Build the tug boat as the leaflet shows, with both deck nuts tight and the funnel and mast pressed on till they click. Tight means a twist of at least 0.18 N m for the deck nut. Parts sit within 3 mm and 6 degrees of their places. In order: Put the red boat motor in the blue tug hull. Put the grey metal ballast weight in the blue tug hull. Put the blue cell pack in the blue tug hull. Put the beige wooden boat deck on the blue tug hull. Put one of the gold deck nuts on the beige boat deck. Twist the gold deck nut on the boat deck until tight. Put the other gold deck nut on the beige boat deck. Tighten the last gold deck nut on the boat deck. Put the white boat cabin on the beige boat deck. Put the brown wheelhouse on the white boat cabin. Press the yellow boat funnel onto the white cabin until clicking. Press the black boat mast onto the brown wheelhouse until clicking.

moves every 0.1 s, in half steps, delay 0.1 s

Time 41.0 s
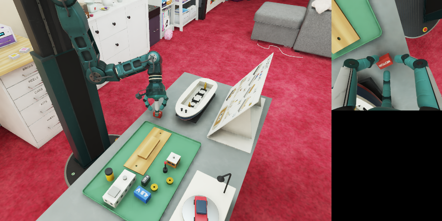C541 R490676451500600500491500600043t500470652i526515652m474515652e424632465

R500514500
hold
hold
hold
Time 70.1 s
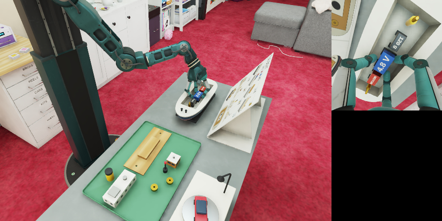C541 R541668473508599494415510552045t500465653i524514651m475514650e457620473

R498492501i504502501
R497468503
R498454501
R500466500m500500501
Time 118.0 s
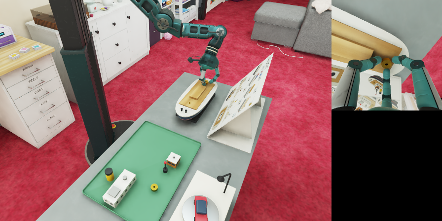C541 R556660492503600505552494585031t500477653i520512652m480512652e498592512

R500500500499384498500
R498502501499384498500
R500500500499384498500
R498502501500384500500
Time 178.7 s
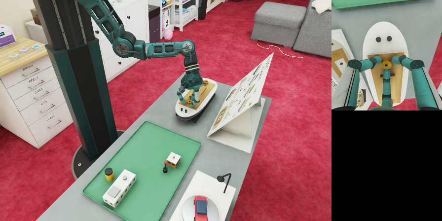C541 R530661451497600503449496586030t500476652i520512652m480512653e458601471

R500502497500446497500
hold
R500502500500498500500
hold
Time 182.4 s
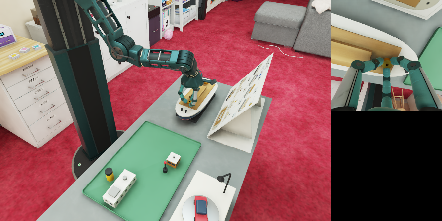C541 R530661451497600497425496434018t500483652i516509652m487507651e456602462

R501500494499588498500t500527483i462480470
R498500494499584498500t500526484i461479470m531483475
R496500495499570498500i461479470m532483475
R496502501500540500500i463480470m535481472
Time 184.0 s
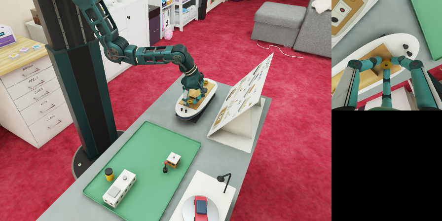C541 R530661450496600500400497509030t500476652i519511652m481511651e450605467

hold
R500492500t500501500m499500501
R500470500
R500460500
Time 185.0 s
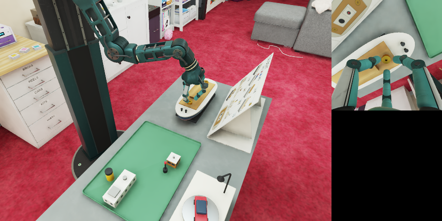C541 R530655450496600500400497509035t500474652i522513653m478513653e450605467

R502500499
hold
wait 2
R486500493493502488500t500495500i504502500m496502500
R470502483485504473500t500490500i509505500m491505500
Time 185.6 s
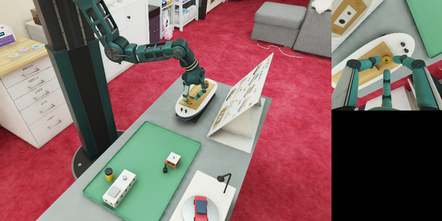C541 R530655450496600500400497509035t500474652i522513653m478513653e451604467

R449504467478506461500t500485500i513508500m487507500
R435504450472506453500t500483500i515509500m485509500
R424508430469508450500t500482500i516509500m484509500
R421510417470510455500t500482500i516509500m484509500
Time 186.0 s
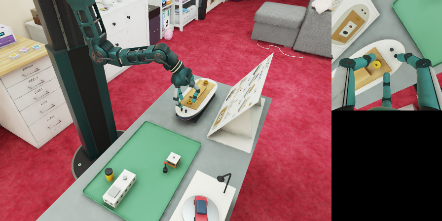C541 R522656443522596485403523511063t500459652i534520653m466520653e429610472

R432508421476510465500t500482500i517510500m484510500
R445506431484510477500t500487500m487507500
R455506439486510483500
R452508436487510487500i503502499
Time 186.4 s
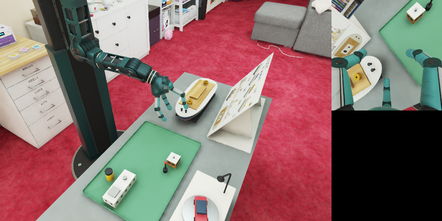C541 R508657427544584468414549511107t500438653i553531653m447530653e410610479

R443508425488510492500
R437508417489510493500
R431508407492512496500
R425508401494514499500
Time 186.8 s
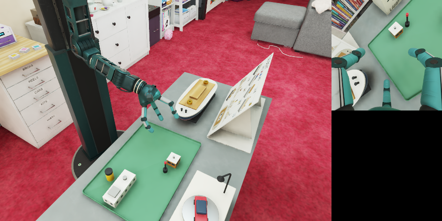C541 R496658412547577458419557513113t500435653i556532652m444532653e410610484

R422510396501514507500
R422512396509514514500
R422514393517514520500
R425516394525512524500
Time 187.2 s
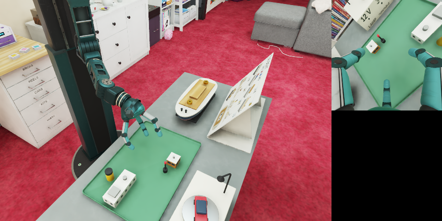C541 R480660390540579454418554521113t500435653i556532652m444532653e417611480

R431518391533512527500
R439518395540512532500
R452516402542512532500
R467516413544512531500
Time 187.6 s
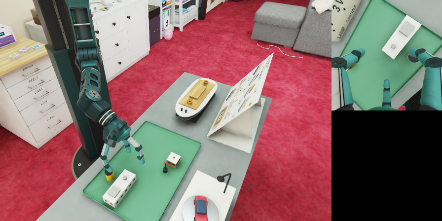C541 R464665368521594472413531538113t500435653i556532652m444532653e423609455

R480514436537510526500
R491508455527508520500
R498504478515504511500
R499500493
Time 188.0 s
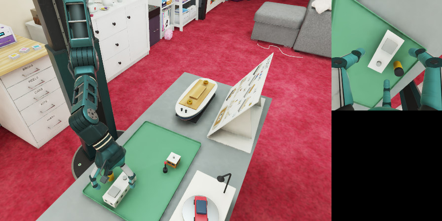C541 R458668354502600498413503549113t500435653i556532652m444532653e429596427

R500500503
hold
R500502500t500505500i497498500m500500499
R500514500t500511500i493496500m505497499
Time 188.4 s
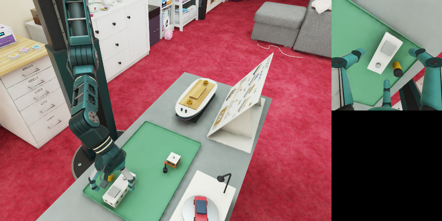C541 R458668353500600500413500549113t500435653i556532652m444532653e430594424

R500526500t500513500i489494501m509495500
R500532500i489494500m511494500
R500530500i489494500m511494500
R501526502t500502500i490494500m510494500
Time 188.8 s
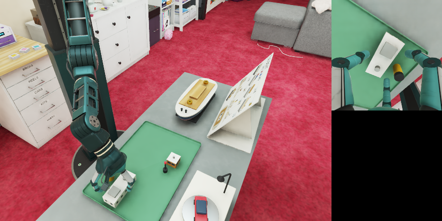C541 R458673353500600500413500549092t500448653i547527653m451528653e430593423

R500520500t500503500i490494500m510494500
R502512499t500507500i491495500m510494500
R500506500t500512500i496497500m504497500
R500502500t500512500i497498500m504497500
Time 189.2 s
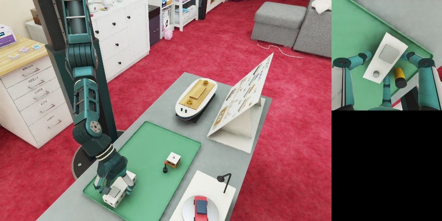C541 R458677353500600500413500549071t500452653i535520653m463521653e431590420

Rt500502499i496498499m504498499
Rt500504498i489494497m510494497
Rt500509497i484491495m515491495
Rt500511498i487493496m513493497
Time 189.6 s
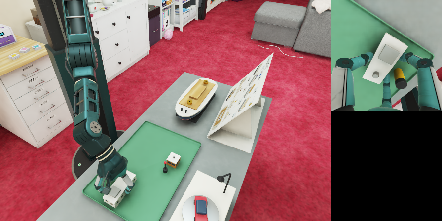C541 R458677353500600500413500549063t500455652i532518652m467519652e431590420

R503490500497496500500t500515497m509495498
R501476502496488501500t500514498i494496499m505496499
R504468505490476503500i495495499m505496499
R506464508484464506500i495495498m505495498
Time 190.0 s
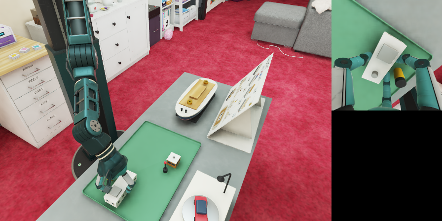C541 R458675353500600498411501546056t500454652i526515651m473516651e430592422

R511468514478448508500i495494498m505494498
R514472517473436512500i495494498m505494498
R518480522472430513500i495493498m504494498
R522486526472428516500i496493498m504493498
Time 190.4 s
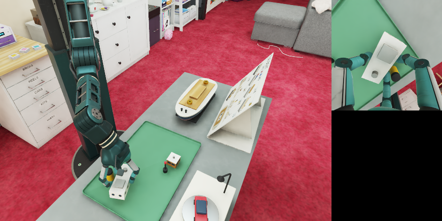C541 R460668355497598482401500512056t500454653i526515651m473516651e429598431

R524494532473428517500i496492498m504493498
R525496539473428520500i496492498m503492498
R528498547473428520500i497492498m503492498
R531498550474428522500i497491498m503492498
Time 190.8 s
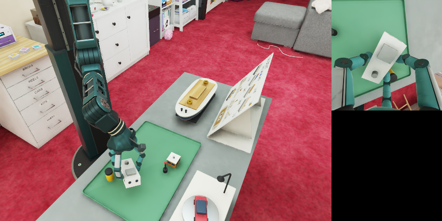C541 R465666361501592460409484461056t500454653i526515651m473516651e430603440

R533498556474428522500i497491498m502491498
R534498560475428520500t500515497i498491498m502491498
R536496566475428520500i498491498m502491498
R539494569475428520500i498491498m501491498
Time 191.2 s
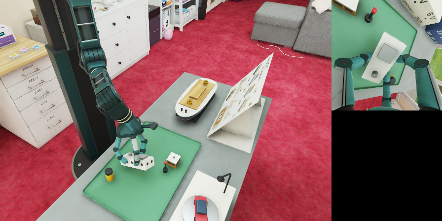C541 R473665372512583446445460426056t500454653i526515651m473516651e429607451

R540492573475428520500i498491498m501491498
R539490575475428520500i498491498m501491499
R540488579474426519500i498491498m501491499
R541488580476426518500i498491498m501491499
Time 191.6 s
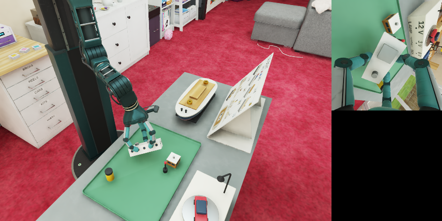C541 R481663388530576442496441420056t500454652i526515651m472516651e427610462

R541486580477426516500i498491498m502491498
R542484579477426516500i498491498m502491498
R544482581476426518500i498491498m502491498
R544480581476426518500i498491498m501491499
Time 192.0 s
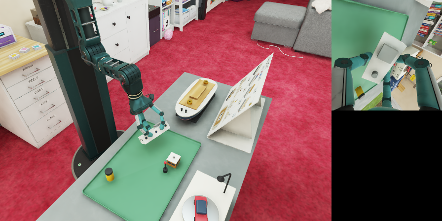C541 R491660405551571452543431443056t500454652i526515651m472516651e423611470

R545480579476426518500i498491498m501491499
R547480578474426516500i498491498m501491499
R545480577476428515500i498491498m502491498
R546480574474428516500i498491498m502491498
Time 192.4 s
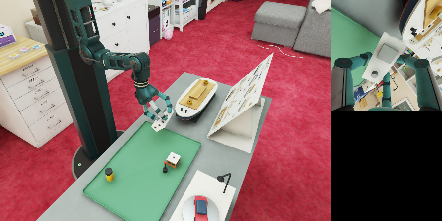C541 R501656423563572470572432489056t500454652i526515651m472516651e422611473

R549482571473428517500i498491498m502491498
R550482570473426517500i498491499m501491499
R549482568473426517500i498491499m501491499
R548484564473428517500i498491498m501491499
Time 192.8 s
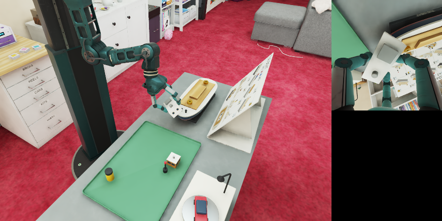C541 R511652439564576490572445542056t500454652i526515651m472516651e426611472

R548486561471428519500i498491498m502491499
R546488558470430517500i498491498m502491499
R546490555468430518500i498491498m502491498
R543492552470428520500i498491498m502491498
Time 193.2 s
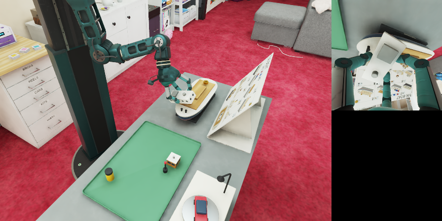C541 R521649453554584505544467583056t500454652i526515651m472516651e434610473

R542494548471428519500i498491498m501491498
R540496545471428519500i498491498m501491498
R536498540473430520500i498491498m501491498
R535502539474428519500i498491499m501491499
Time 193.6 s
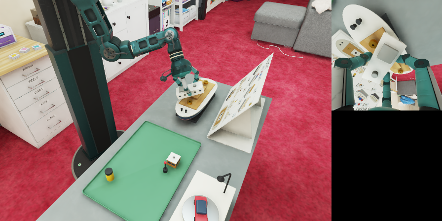C541 R530648463537593509497491600056t500454652i526515651m472516651e444607475

R532506533475428520500i498491498m501491499
R530508527477428522500i498491498m501491499
R526510522481430521500i498491498m502491499
R522512518484434521500i498491499m502491499
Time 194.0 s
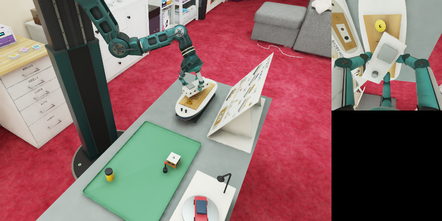C541 R537650470516598506447504585056t500454652i526515651m472516651e453604477

R516512513488446517500i498491498m502491498
R510508509492458515500i498491498m501491498
R505504503496476508500i498491498m501491498
Ri498491499m501491499
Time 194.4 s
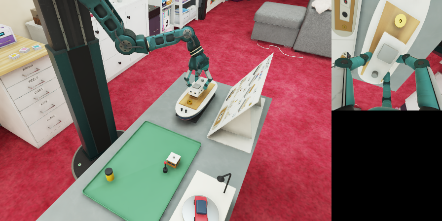C541 R540652473501600500417501556056t500454652i526515651m472516651e459601478

R499500498i499491499m501491499
Ri498491498m501491499
Ri498491498m502491499
Ri498491498m502491498
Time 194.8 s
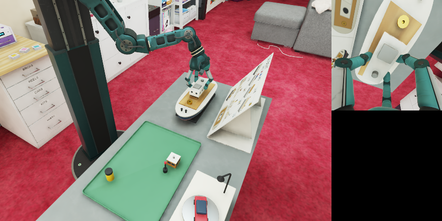C541 R540653473500600500415500553056t500454652i527515651m472516651e460601478

R498502501i498491498m502491498
R497508503498500501500i498491498m501491498
R497512503i498491498m501491498
R498508501i498491498m501491499
R498506501i498491498m501491499
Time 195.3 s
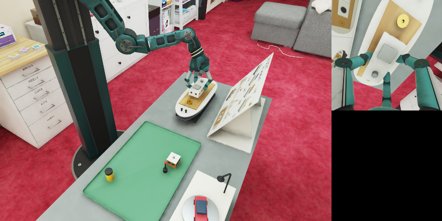C541 R540654474499600499415500553056t500454652i526515651m472516651e460601478

R498508501i498491498m501491499
R500510500i499491498m502491498
R500512500i499491498m502491498
R500510500i498491498m502491498
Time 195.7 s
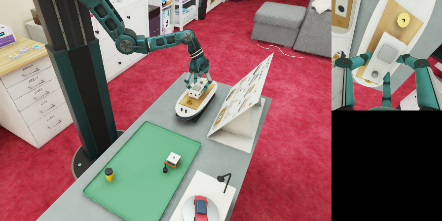C541 R540656474499600499415500553056t500454652i527515651m472516651e459601478

R499512498i498491499m501491499
R500510500i498491499m501491499
R500504500i498491499m501491499
Ri498491498m501491499
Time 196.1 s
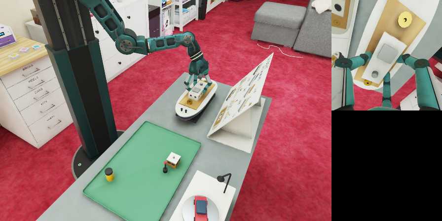C541 R540658474499600499415500553056t500454652i527515651m472516651e459601478

Ri498491498m501491499
Ri498491498m501491499
Rt500508498i499495499m501496499
Rt500501500i500499500m500499500
Rt500499500i501500500m499500500
Rt500499500i502501500m498501500
Rt500499500i502501500m498501500
Rt500498500i503502500m497502500
Rt500493500i512507501m488507501
Rt500487500i520512501m481511501
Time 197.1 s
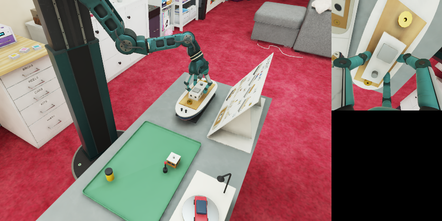C541 R540658474499600499415500553063t500450653i529517652m470518651e459601478

Rt500491500i517510501m485509501
Rt500497500i510506500
Rt500503500
Rt500504500
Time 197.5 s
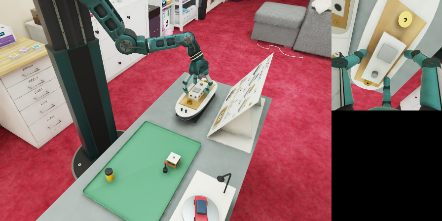C541 R540658474499600499415500553096t500441653i547527653m453527653e459601478

R500492500t500504500
R500480500
R497468497502500496500
R494462492500502487500
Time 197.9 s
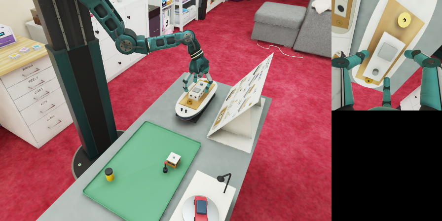C541 R540656474500600499415500553093t500445653i548528653m453527653e459601478

R488462479498506476500
R481470461496510461500
R473480436493514448500
R465494414491516442500
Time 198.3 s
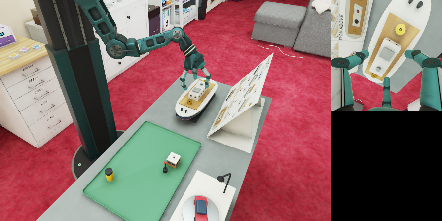C541 R537648468522598497420519557093t500445653i548528653m453527653e449606476

R461504397488518445500
R458510384486518455500
R459514378483518467500
R460518377485518479500
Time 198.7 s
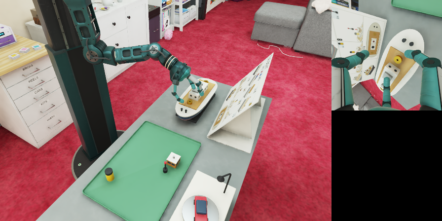C541 R530648445553583484441550563093t500445653i548528653m453527653e425611474

R460518377488516492500
R459520375493516504500
R458522374496518514500
R459524375504518523500
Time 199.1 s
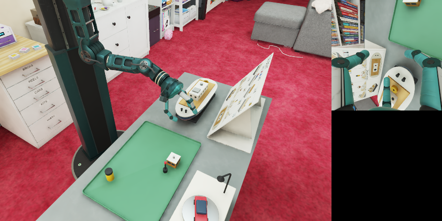C541 R521652419554580472450556566093t500445653i548528653m453527653e421611474

R463528377513518531500
R467532382522518539500
R473538395529518544500
R478540414533516546500
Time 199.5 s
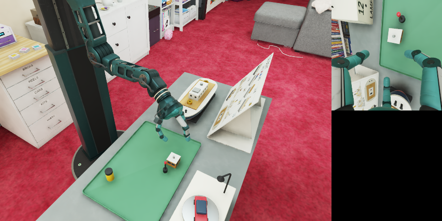C541 R513659393530593477448536578093t500445653i548528653m453527653e433609464

R486538436532512541500
R493532457527510532500
R496522477518508522500
R496508493509504511500
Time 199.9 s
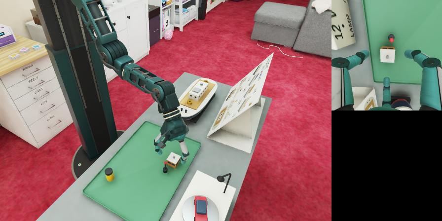C541 R510667381502600498450503587093t500445653i548528653m453527653e451599444

hold
hold
hold
R500518500t500505500i496498500m504498500
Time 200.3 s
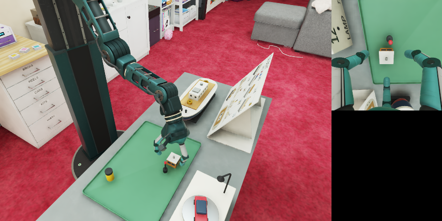C541 R509668381500600500451500587093t500445653i548528653m453527653e454596441

R502534499t500510500i491495500m509495500
R502538499t500512500i490494500m510494500
R501534502t500512500i490494500m510494500
R500530500t500512500i489494500m511494500
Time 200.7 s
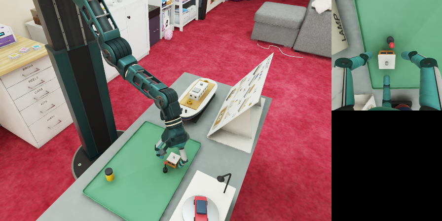C541 R509674381499600500451500587074t500456653i540523653m461522653e456594440

R500524500t500512500i489494500m511494500
R500514500t500513500i489494500m511494500
Rt500513500i489494500m511494500
R500502500t500502499i497498499m503499499
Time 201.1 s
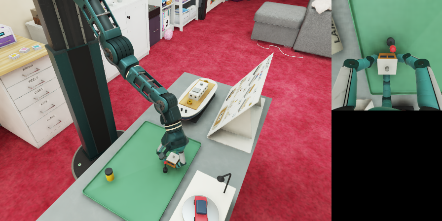C541 R509679381500600500451500587046t500470653i528516653m473515653e458592438

Rt500503498i493496497m504498498
Rt500506496i489494495m506496496
Rt500509496i488493495m508495496
R500498500t500509497i489494496m506496497
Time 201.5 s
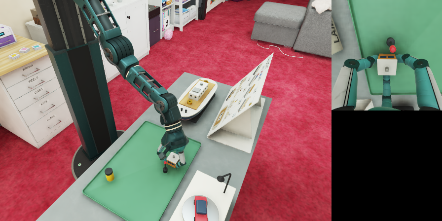C541 R509679381500600500451500587040t500471652i527515652m478512651e458592438

R500486503497500497500m505497498
R501474507495500491500
R498462520489500481500
R498456533483500473500
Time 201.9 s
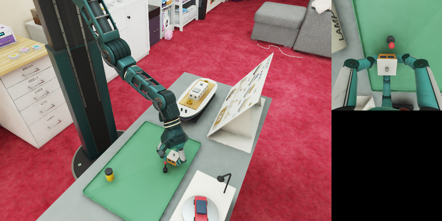C541 R510675382504600497451505587040t500471652i527515652m479512650e454596441

R503452554477500462500
R512448574472502451500
R519450588473500452500
R525456593479498455500
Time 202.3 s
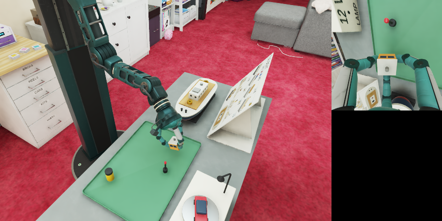C541 R512664394533592479458534584040t500471652i527515652m479512650e437608459

R533460600484498462500
R541460609490498469500
R546460615496496477500
R546462618503496487500
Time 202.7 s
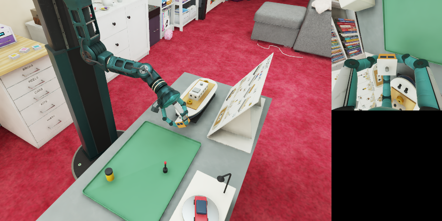C541 R520655416554579470467552579040t500471652i527515652m479512650e423611472

R546464618510496500500
R547466619516496513500
R546472618520498527500i490493496m504497498
R546480612522498542500i490493496m504497499
